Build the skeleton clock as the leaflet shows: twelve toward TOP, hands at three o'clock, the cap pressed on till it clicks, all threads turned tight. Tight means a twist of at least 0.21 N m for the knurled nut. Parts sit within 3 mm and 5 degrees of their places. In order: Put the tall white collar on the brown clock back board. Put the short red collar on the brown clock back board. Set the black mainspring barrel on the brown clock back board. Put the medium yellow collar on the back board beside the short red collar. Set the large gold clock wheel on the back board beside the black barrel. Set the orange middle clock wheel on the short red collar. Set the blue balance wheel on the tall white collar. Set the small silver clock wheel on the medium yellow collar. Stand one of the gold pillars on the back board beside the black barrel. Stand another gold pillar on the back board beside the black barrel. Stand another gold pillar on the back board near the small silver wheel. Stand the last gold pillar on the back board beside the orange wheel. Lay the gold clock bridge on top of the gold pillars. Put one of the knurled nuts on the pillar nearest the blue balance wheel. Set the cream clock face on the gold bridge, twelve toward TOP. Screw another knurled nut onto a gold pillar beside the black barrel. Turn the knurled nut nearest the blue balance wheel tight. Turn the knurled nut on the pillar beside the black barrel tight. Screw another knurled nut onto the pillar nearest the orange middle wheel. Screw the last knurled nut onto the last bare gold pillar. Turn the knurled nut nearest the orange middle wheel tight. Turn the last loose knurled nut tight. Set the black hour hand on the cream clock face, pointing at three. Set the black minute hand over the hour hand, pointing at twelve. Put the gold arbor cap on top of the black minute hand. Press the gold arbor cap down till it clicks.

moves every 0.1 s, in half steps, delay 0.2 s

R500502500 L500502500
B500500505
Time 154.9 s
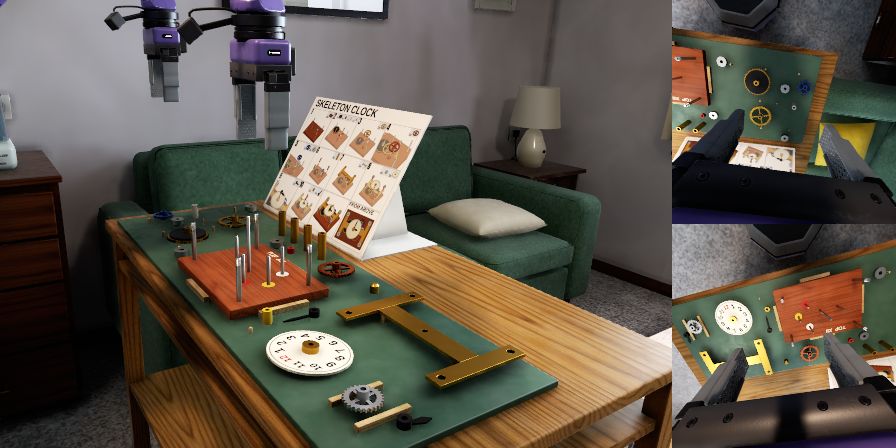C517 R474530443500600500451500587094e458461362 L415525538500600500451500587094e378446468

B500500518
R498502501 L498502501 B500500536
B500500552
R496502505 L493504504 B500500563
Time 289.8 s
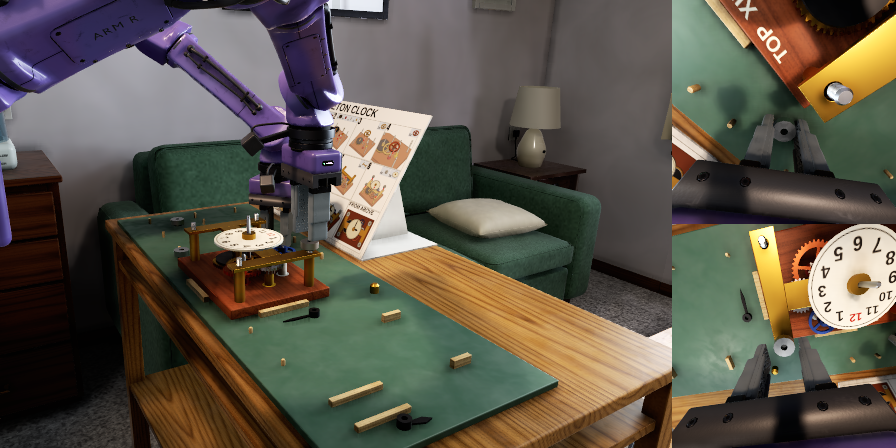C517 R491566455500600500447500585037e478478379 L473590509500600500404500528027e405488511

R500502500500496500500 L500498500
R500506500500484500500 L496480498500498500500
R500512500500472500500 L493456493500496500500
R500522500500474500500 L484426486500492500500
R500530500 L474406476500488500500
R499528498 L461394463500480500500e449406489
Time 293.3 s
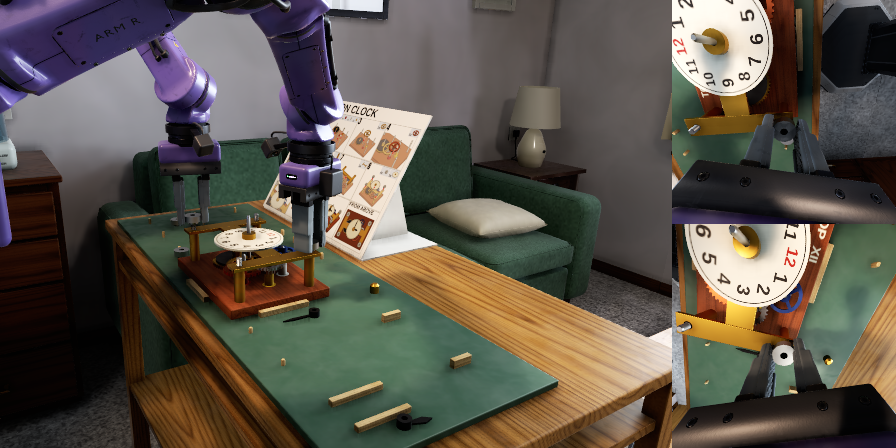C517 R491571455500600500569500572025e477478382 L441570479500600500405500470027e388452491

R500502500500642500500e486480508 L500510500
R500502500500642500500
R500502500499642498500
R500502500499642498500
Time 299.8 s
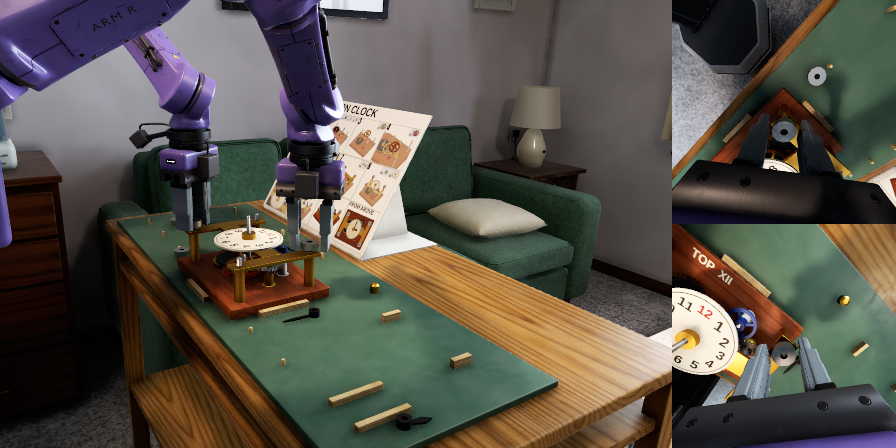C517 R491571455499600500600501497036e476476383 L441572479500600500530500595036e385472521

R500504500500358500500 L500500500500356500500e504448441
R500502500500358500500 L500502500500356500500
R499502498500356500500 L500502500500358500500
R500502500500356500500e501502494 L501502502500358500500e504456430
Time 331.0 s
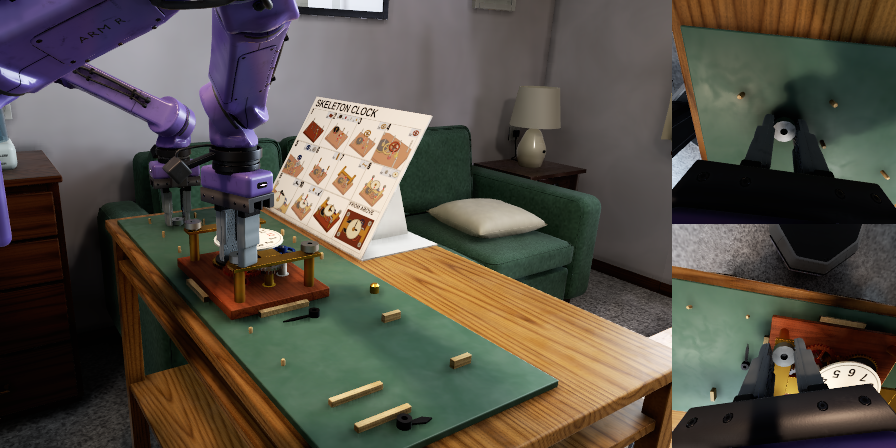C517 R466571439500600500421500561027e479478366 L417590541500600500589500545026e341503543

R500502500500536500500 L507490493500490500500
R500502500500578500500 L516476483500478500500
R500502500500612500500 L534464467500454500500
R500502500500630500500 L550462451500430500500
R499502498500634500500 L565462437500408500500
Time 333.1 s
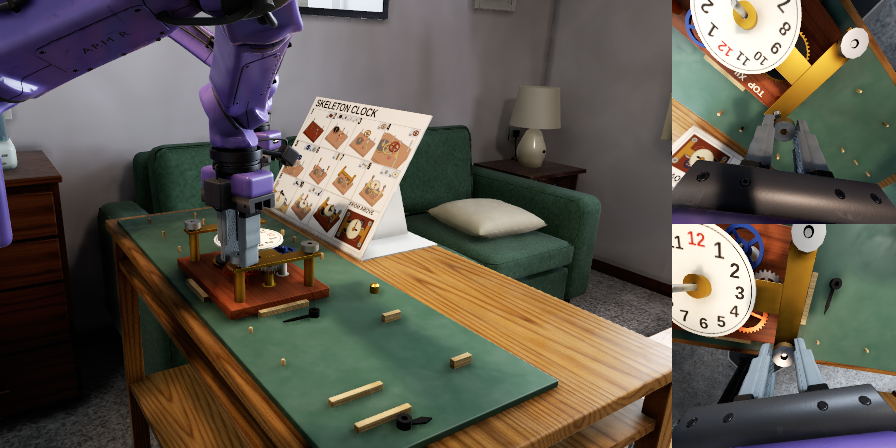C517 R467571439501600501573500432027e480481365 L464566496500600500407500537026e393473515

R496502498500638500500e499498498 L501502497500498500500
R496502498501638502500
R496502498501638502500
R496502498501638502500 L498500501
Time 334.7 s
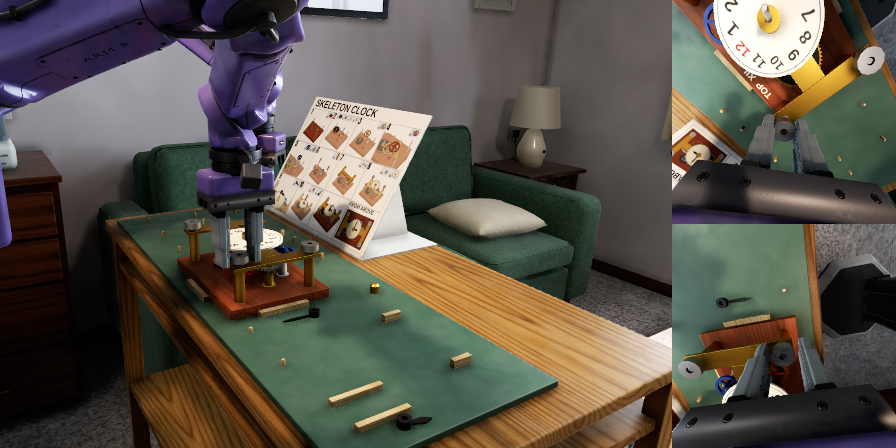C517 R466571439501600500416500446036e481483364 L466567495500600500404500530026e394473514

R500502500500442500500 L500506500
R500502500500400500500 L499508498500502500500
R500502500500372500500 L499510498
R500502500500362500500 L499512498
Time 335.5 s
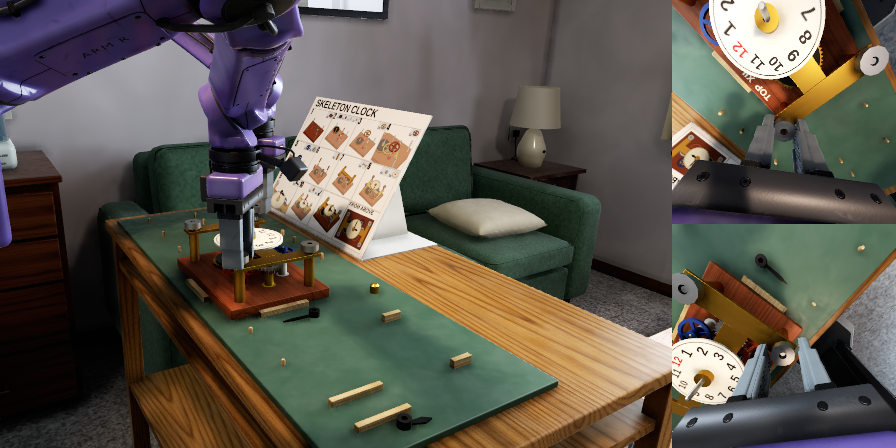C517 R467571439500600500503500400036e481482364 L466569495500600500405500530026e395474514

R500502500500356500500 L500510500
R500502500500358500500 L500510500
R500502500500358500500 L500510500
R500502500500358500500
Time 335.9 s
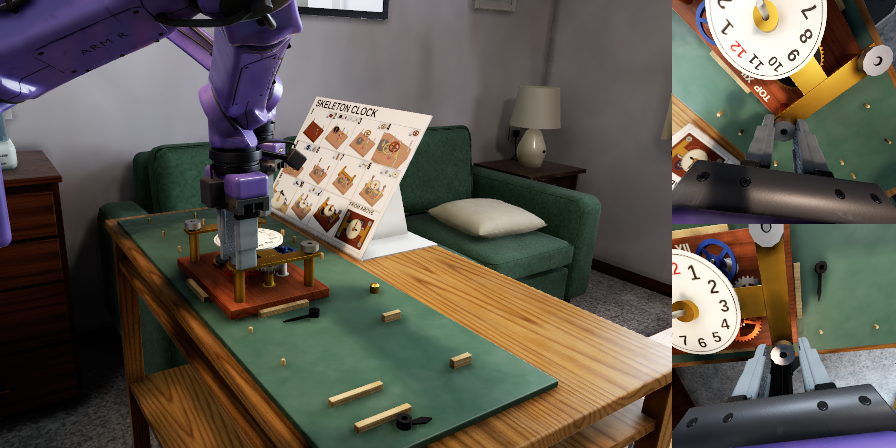C517 R467571439500600500575500433036e480481364 L466570495500600500405500530026e395474514

R500502500500358500500
R500502500500358500500
R499502498500356500500
R500502500500356500500
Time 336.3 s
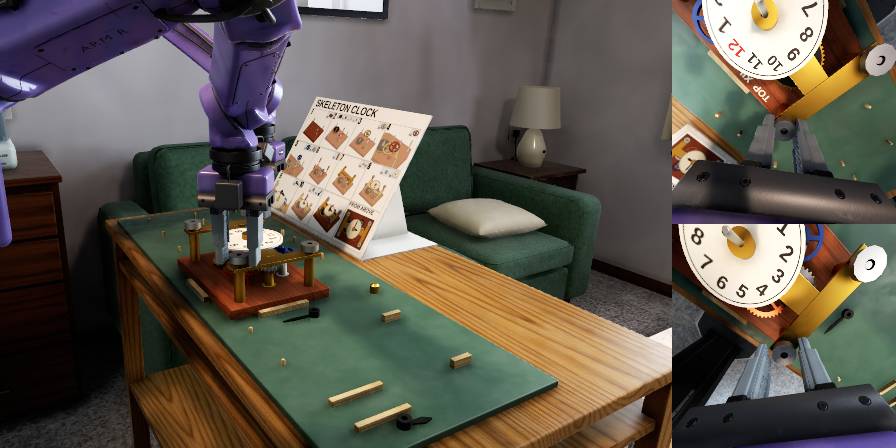C517 R467571439500600500600500507036e480480365 L466571495500600500405500530025e396475513

R500502500500356500500
R500502500500358500500
R500502500500358500500
R499502498500358500500
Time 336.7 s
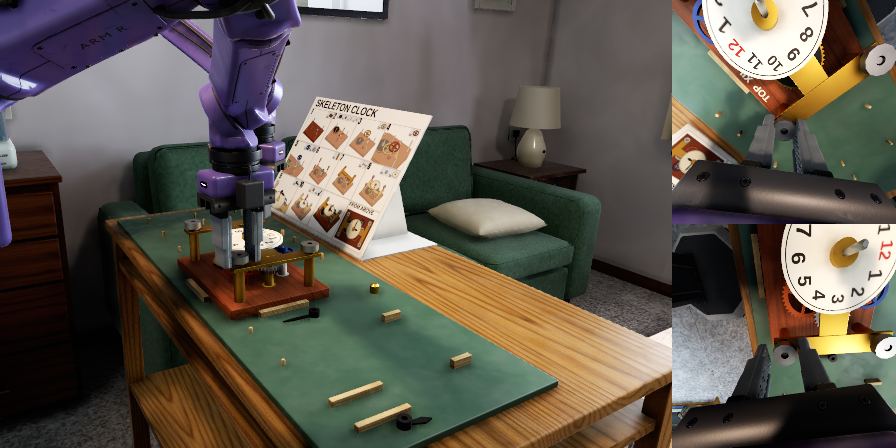C517 R466571439500600500564500577036e480479365 L466571495500600500405500530025e396475513

R500500500500356500500
R499502498500356500500
R500502500500358500500
R499502498500358500500
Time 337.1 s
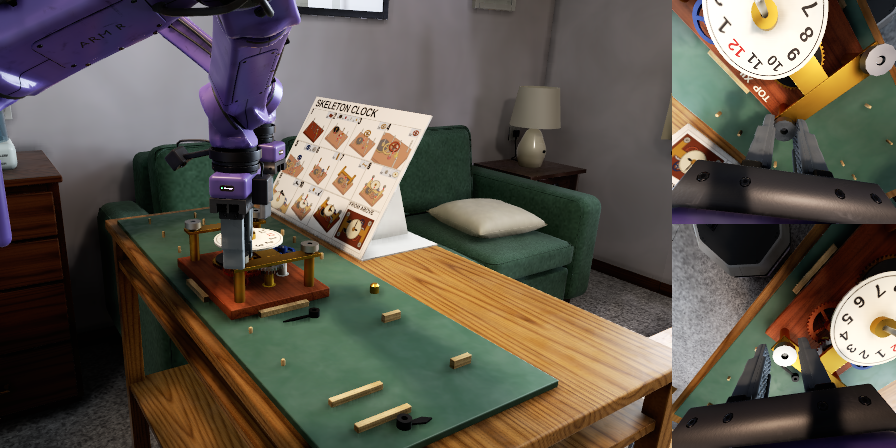C517 R466571439500600500498500600036e479479365 L466571495500600500405500530025e396475513

R500502500500358500500
R500502500500374500500
R500502500500414500500
hold
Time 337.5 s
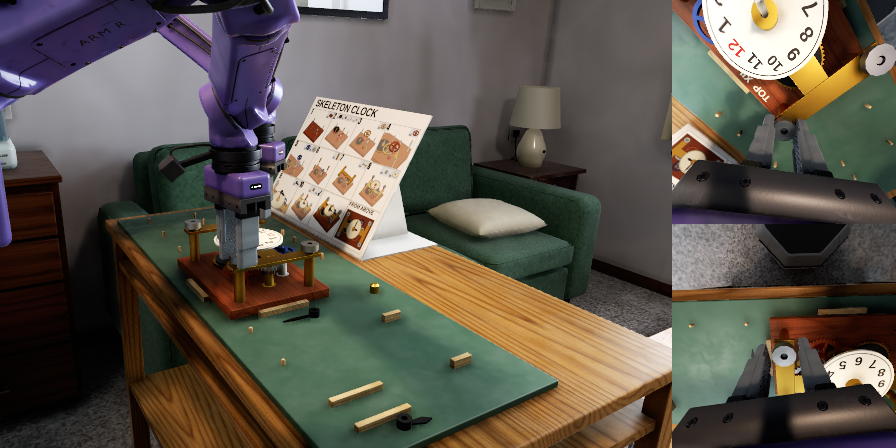C517 R466571439500600500422500562036e479478365 L466571495500600500405500530025e396475513

hold
hold
hold
R499502498500500500464
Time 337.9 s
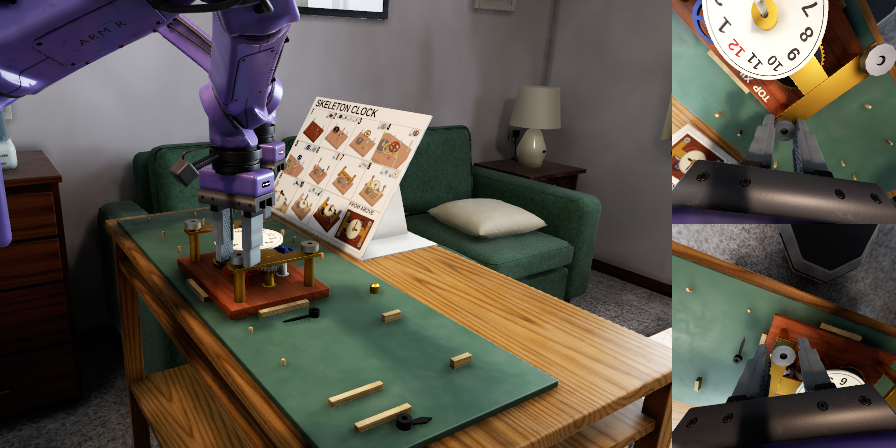C517 R466571439500600500411500546036e479478366 L466571495500600500405500530025e396475513

hold
hold
hold
R499502498500504500500 L501502497500502500500
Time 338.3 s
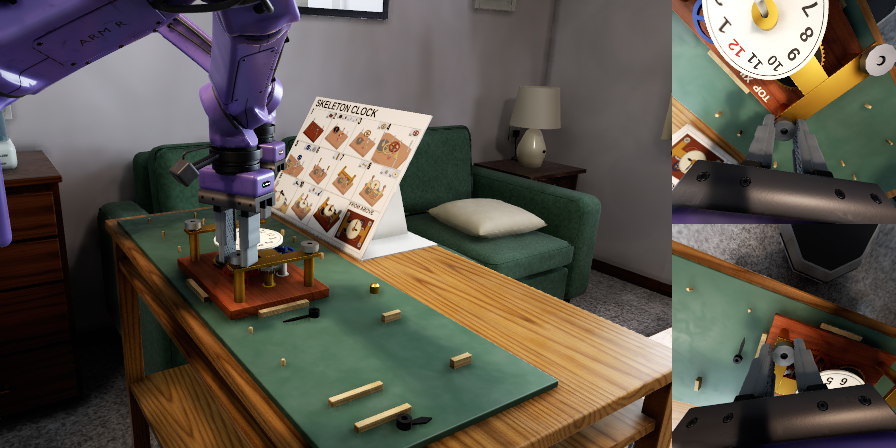C517 R466571439500600500411500546026e479478365 L466571495500600500405500530025e396475513

R499502498500536500500e497490502 L501502497500534500500e494510513
R500502500500580500500 L501502497500576500500
R500502500500616500500 L501502497500614500500e488534538
R500502500500634500500 L501502497500632500500
R500502500500640500500 L501502497500638500500
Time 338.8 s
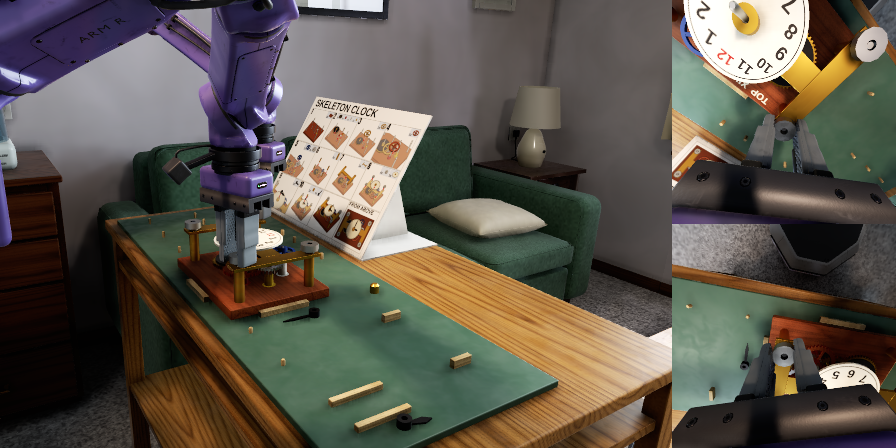C517 R466571439500600500432500573025e479478366 L466571495500600500419500559025e395478516

R502502499500644500500 L499502498500638500500e489542535
R502502499500644500500 L499502498500638500500
R502502499500644500500 L499502498498638501500
R502502499500644500500 L499502498498640501500e491544527
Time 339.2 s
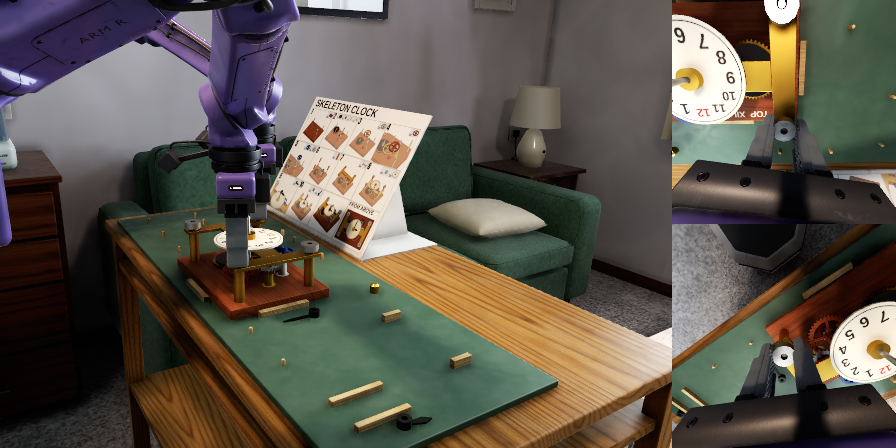C517 R466571439500600500504500600025e479478366 L466571495500600500483500598025e393484522

R501502497500644500500 L499502498498640501500
R501502497500642500500 L499502498500640500500
R501502497500642500500 L500502500500638500500e493540519
R500502496500642500500 L500502500500638500500
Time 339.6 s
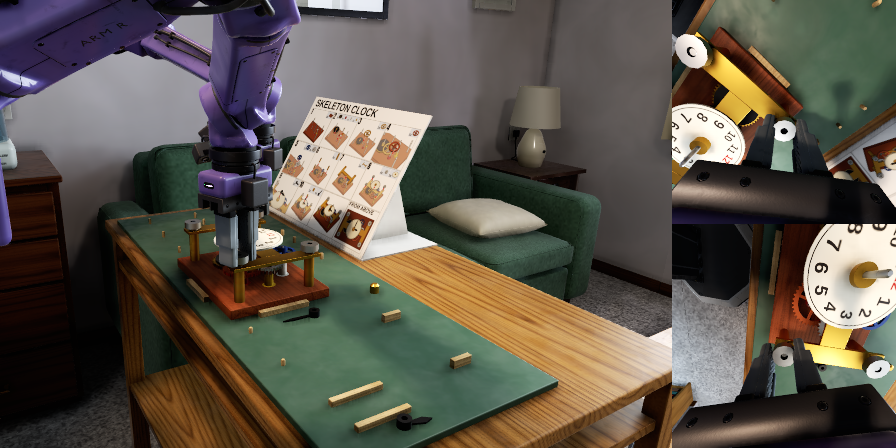C517 R466571439500600500568500573025e479479366 L466571495500600500549500587025e393490525

R500502496500644500500 L500502500500638500500e493542516
R500502496500644500500 L500502500500638500500
R500502496500644500500 L500502500500638500500e493536511
R500502496500644500500e500498496 L500502500500636500500
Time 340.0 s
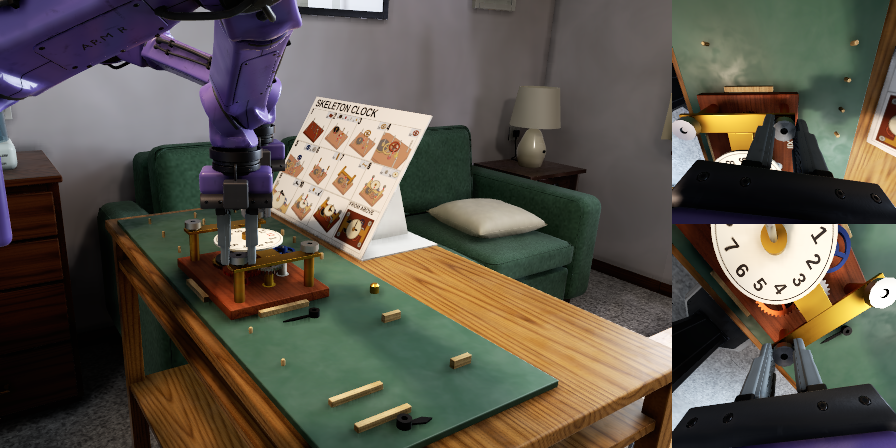C517 R467571439500600500600500492025e480480365 L466571495500600500598500518025e391498528

R497502495500644500500 L500502500500638500500e498538508
R497502495500642500500 L500502500500638500500
R497502495500642500500 L500502500500638500500e498536504
R497502495498642501500e500506493 L502502499500638500500
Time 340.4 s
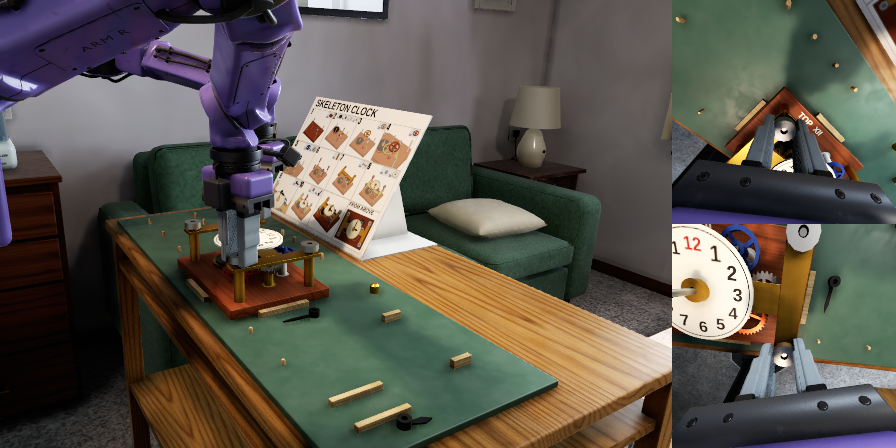C517 R467571439501600501563500422025e480480365 L466571495500600500583500444025e390504530

R496502498498644501500 L502502499500638500500e499534503
R496502498499644503500 L502502499500638500500
R496502498501644502500e501502494 L502502499500638500500e498532501
R496502498501642502500 L502502499500638500500
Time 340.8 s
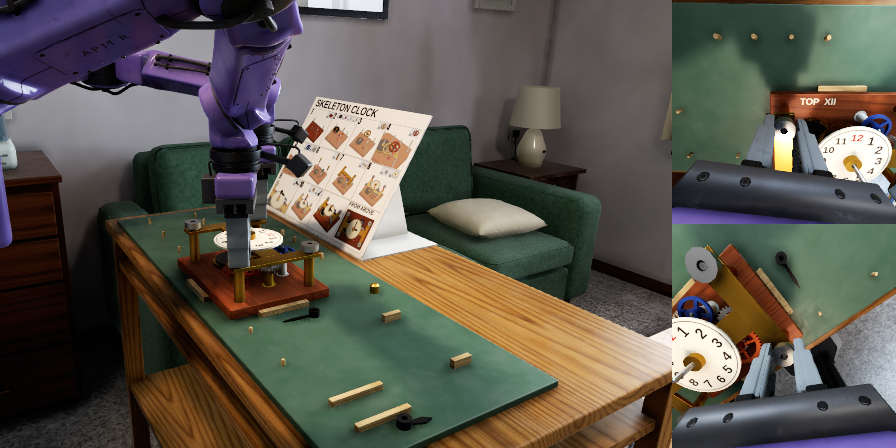C517 R467571439501600500488500401025e481482364 L466571495500600500519500402025e390510531

R496502498501640502500 L502502499500634500500e497534499
R497502499501606502500 L502502499500602500500
R497502499501564502500 L502502499500560500500
hold
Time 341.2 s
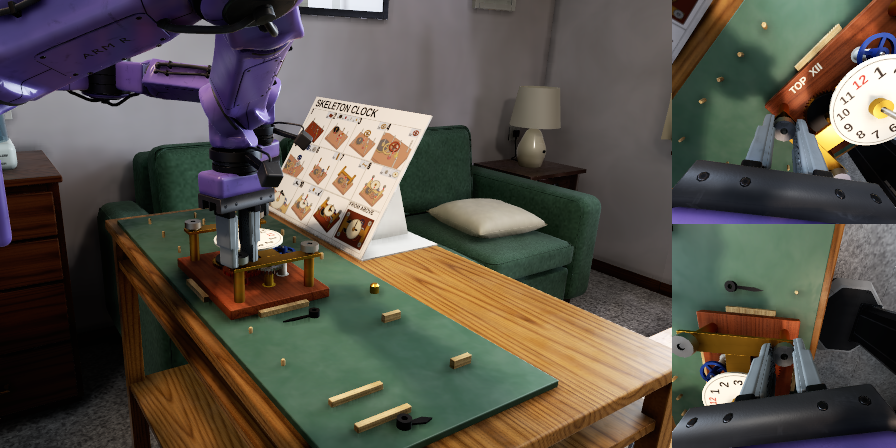C517 R467572439501600500422500437025e481483364 L466571495500600500448500414025e390515531

hold
hold
hold
R497502499500498500511 L502502499500500500511
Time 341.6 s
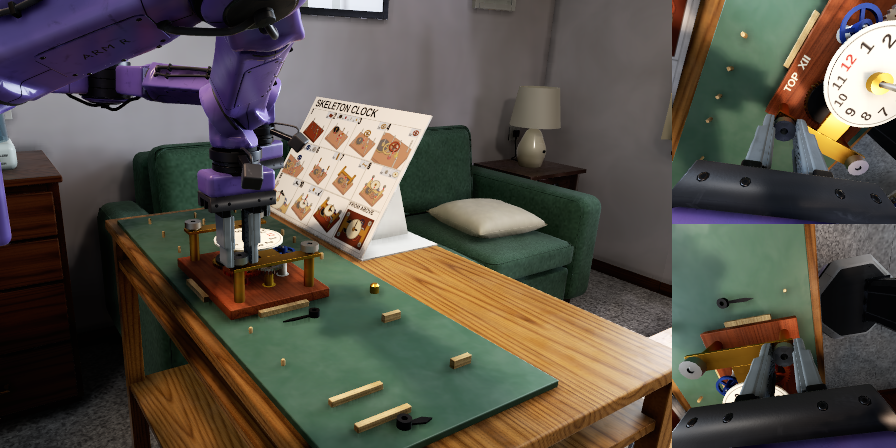C517 R467572439500600500416500446025e481483364 L466571495500600500439500421025e390516530

hold
hold
hold
R500502500500484500500 L499502498500482500500
R500502500500442500500 L499502498500442500500
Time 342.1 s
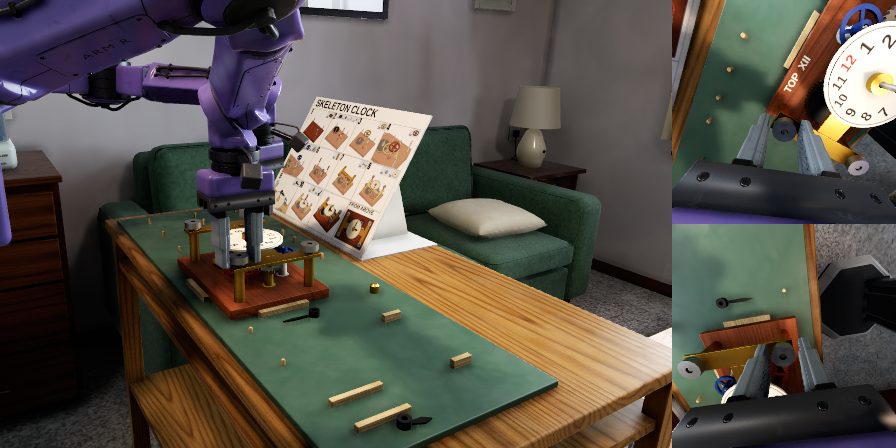C517 R466572438501600499416500446036e481483364 L466571495500600500439500421036e390516530

R500502500500400500500 L499502498500400500500e499468503
R500502500500372500500 L500502500500372500500
R500502500500362500500 L500502500500362500500e501466502
R500502500500360500500 L500502500500358500500
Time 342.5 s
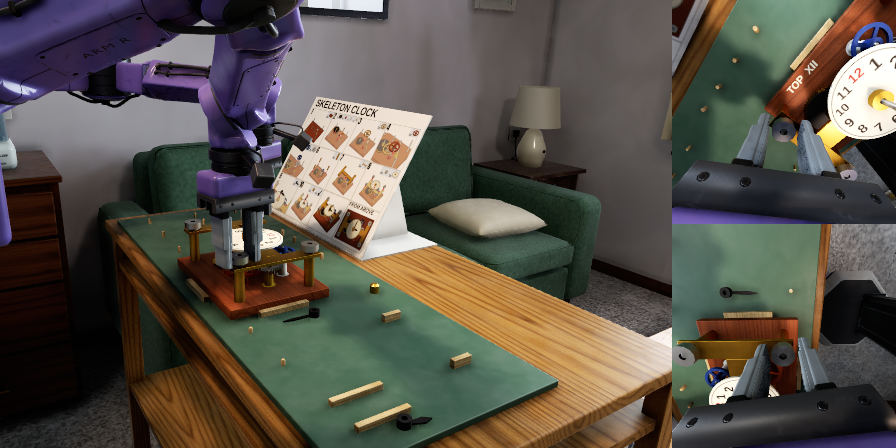C517 R466572439501600500439500421036e481482364 L466571494500600500469500405036e390512530

R498502501500358500500e497494499 L500502500500358500500e502466499
R498502501500358500500 L500502500500358500500
R500502500500356500500 L500502500500358500500e504464495
R500502500500356500500 L500502500500356500500
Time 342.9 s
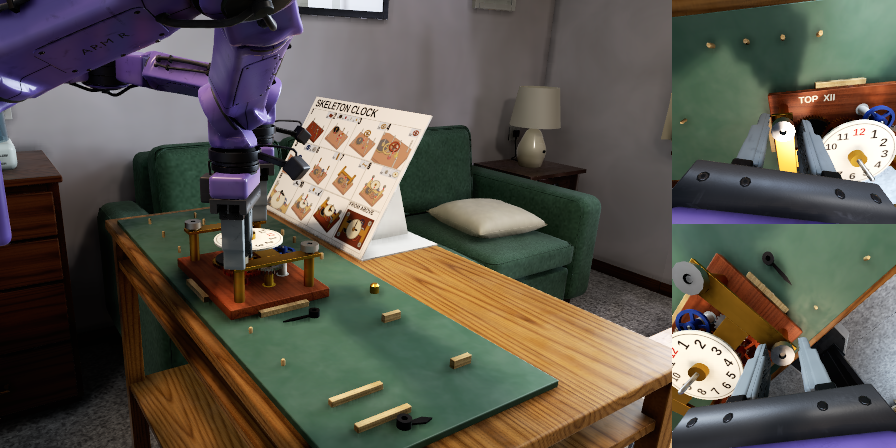C517 R467572439501600500503500400036e481481364 L466571494500600500537500407036e390508530

R500502500500356500500 L498502501501356502500e505462492
R500502500500358500500 L498502501500356500500
R500502500500358500500 L500502500500358500500
R500502500500358500500 L500502500500358500500e504456488
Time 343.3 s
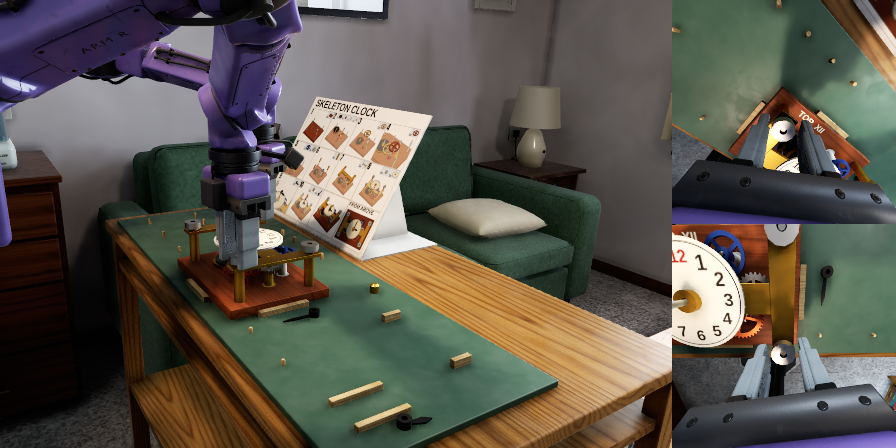C517 R466572439500600500581500441036e480480365 L466571494500600500596500472036e391501529

R500502500500358500500 L500502500500358500500
R500502500500358500500 L500500500500358500500e503460486
R500502500500356500500 L500500500500358500500
R500502500500356500500 L500502500500358500500e506460482
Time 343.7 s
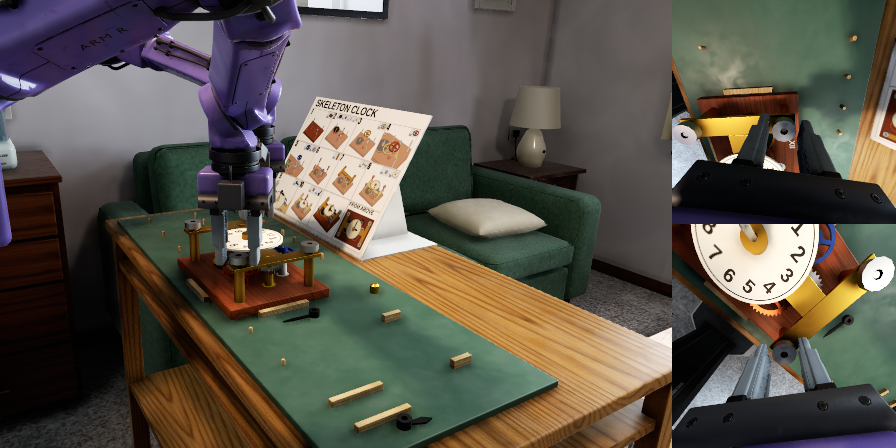C517 R466572439500600500599500517036e480480365 L466572495500600500587500550036e392494527

R500502500500356500500 L500502500500356500500
R500502500500358500500 L500502500500356500500e505456478
R500502500500358500500 L500502500500358500500
R500502500500358500500 L500502500498358501500e505456474
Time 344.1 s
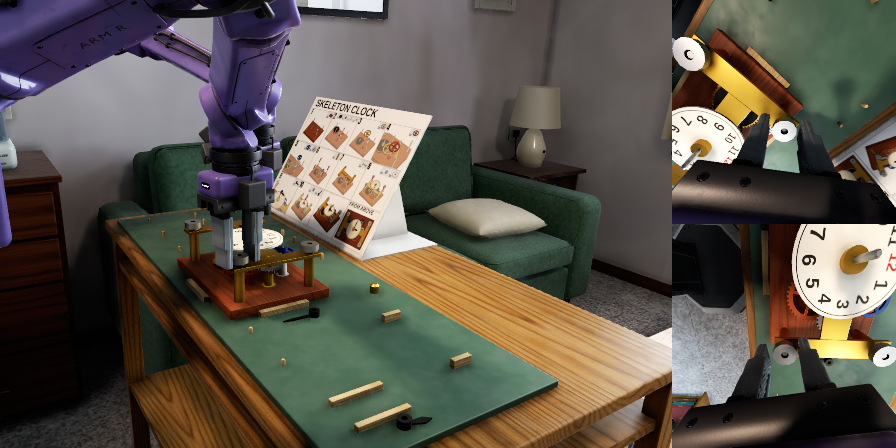C517 R466572439500600500564500577036e480479365 L466571494500600500534500594036e393489525

R500502500500356500500 L500500500500358500500
R500504500500356500500 L500500500500358500500e506456468
R500504500500358500500 L500500500500358500500
R500502500500358500500 L500502500500356500500e506458464
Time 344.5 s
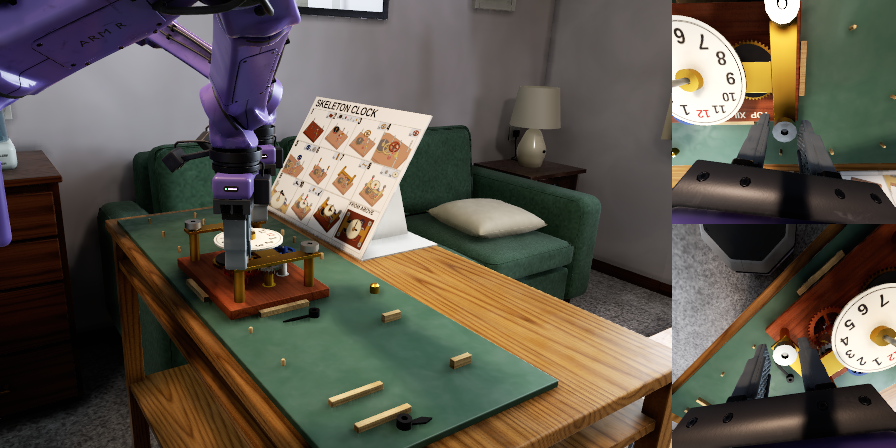C517 R467572439500600500479500598036e479479365 L466571494500600500447500585036e395480519

R500502500500374500500 L500502500500374500500
R500502500500414500500 L500502500500414500500
hold
hold
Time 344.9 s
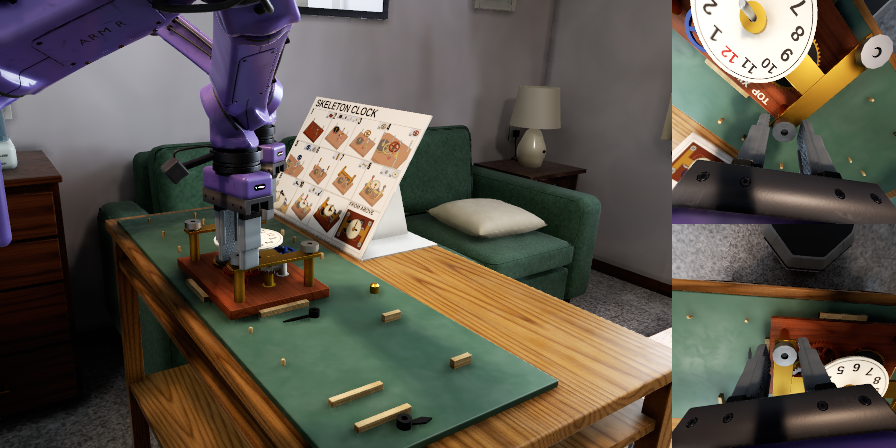C517 R467572439499600500417500556036e479478366 L466571494500600500403500524036e396475513

hold
hold
R497502499500500500464 L500502500500500500464
hold
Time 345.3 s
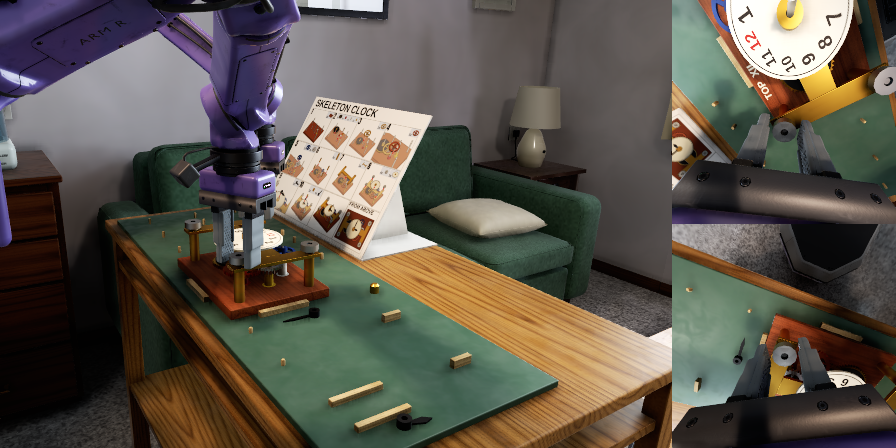C517 R467572439500600500411500546036e479478366 L466571494500600500401500513036e396474512

hold
hold
R500502500500504500500 L500502500500504500500
R500502500500536500500 L500502500500536500500
R500502500500580500500 L500502500500580500500e490522530
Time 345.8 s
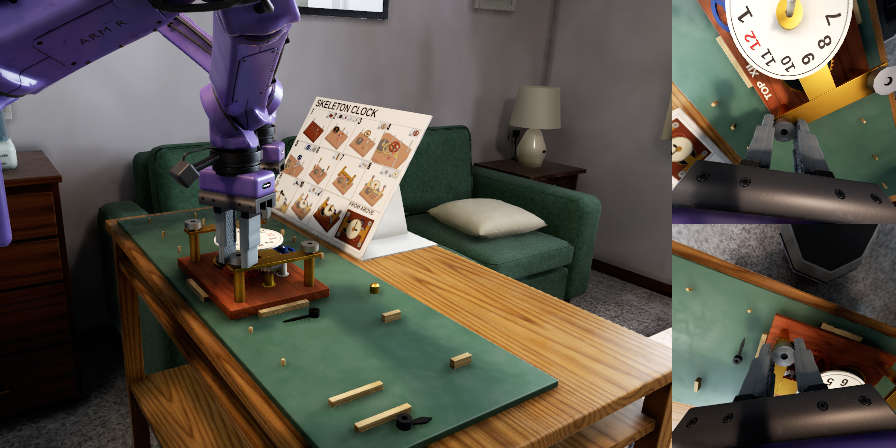C517 R467572439500600500411500546027e479478366 L466571494500600500401500512026e396474512

R500502500500616500500 L500502500500618500500
R500502500500636500500 L500502500500636500500
R500502500500640500500e497494499 L500502500500640500500e486542539
R499502498500642500500 L500502500500642500500
